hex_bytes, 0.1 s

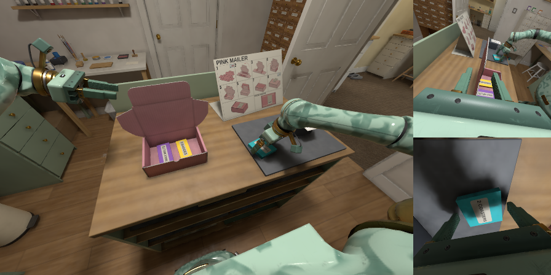R 244 453 375, -13 97 21, -86 -1 -51, 107. L -285 211 388, 89 34 30, 33 -3 -94, 44. Base. Head -18 47. Camera 1349, 0 73 68, 100 0 0

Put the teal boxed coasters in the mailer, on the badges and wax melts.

8088088068097F27FD43280080080080080080099D800800800800800
